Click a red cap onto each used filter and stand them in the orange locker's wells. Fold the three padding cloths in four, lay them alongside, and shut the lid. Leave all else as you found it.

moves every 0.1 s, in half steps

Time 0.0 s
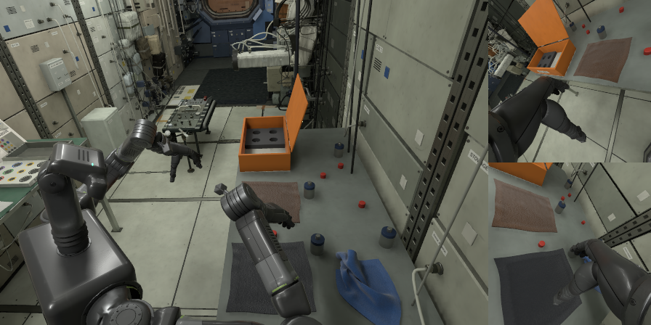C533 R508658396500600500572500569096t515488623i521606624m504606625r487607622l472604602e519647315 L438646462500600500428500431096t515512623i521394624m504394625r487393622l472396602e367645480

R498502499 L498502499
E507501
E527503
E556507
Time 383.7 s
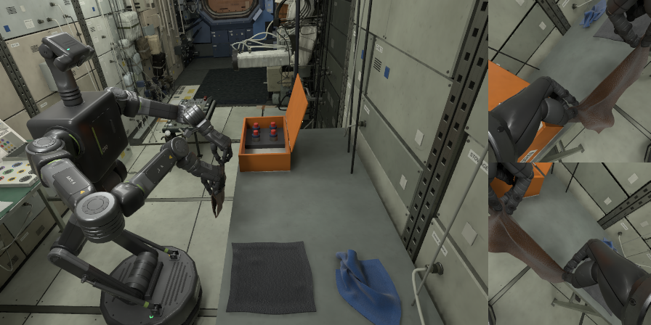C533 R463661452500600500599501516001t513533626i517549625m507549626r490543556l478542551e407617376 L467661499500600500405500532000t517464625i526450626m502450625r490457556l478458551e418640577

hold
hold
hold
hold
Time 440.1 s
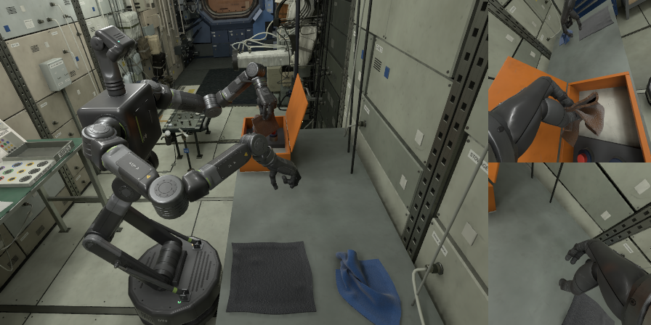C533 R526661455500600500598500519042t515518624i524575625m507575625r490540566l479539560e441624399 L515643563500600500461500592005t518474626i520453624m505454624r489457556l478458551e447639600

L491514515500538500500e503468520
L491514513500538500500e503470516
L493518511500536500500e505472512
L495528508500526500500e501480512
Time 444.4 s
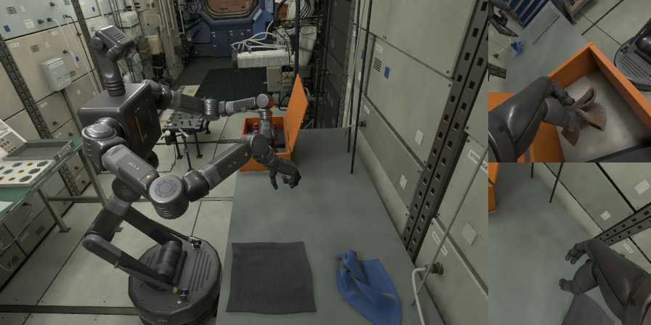C533 R526661455500600500598500519042t515518624i524575625m507575625r490540566l479539560e441624399 L513679555501599514503486599005t521474627i524453625m506454625r489457556l478458551e446645597

L499476520t495479494
L499476520504502502500m500504498
L499476522508502501500i498504498
L499478522510500499500t495479495
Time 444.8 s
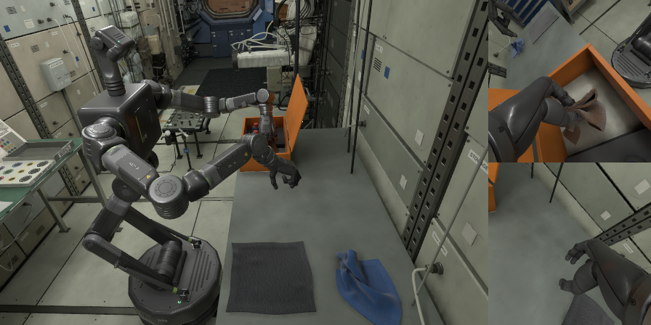C533 R526661455500600500598500519042t515518624i524575625m507575625r490540566l478539560e441624399 L513674560500599517503483598005t521474627i523454624m506454624r489457556l478458551e447642599

L500478524508500499500
L500480524508500499500
L500480524508500499500
L499482522508500499500
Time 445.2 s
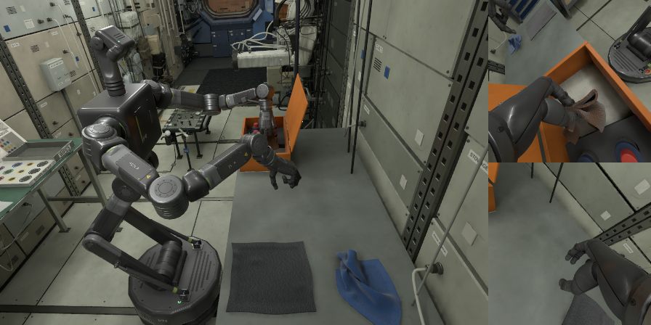C533 R526661455500600500598500519042t515518624i524575625m507575625r490540566l479539560e441624399 L513670565501597522503478597005t521474627i523454624m506454624r489457556l478458551e447639601

L499482518506500500500
L499488514506500500500
L499490510m499503499
hold
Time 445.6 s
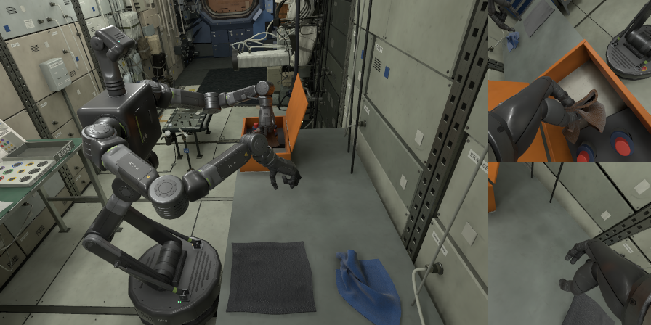C533 R526661455500600500598500519042t515518624i524575625m507575625r490540566l479539560e441624399 L513668568501597525503475597005t521474627i523454624m506454625r489457556l478458551e448637602

hold
hold
hold
L498500498
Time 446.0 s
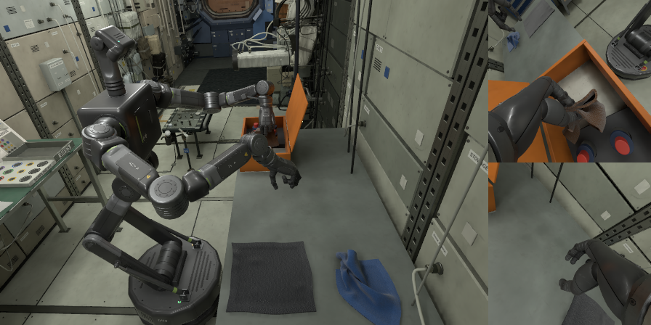C533 R526661455500600500598500519042t515518624i524575625m507575625r490540566l479539560e441624399 L513667568501597525503475597006t520475627i523454624m506454625r489457556l478458551e448637602

hold
hold
hold
hold
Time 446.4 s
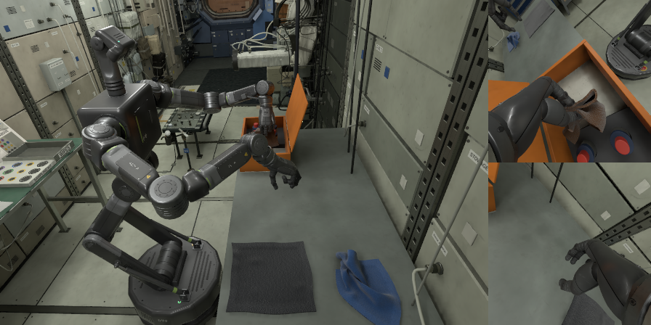C533 R526661455500600500598500519042t515518624i524575625m507575625r490540566l478539560e441624399 L513667568501597525503475597006t520475627i523454624m506454625r489457556l478458551e448637602

hold
hold
L498504498504500500500
L498506496508500499500
L498510494514500499500
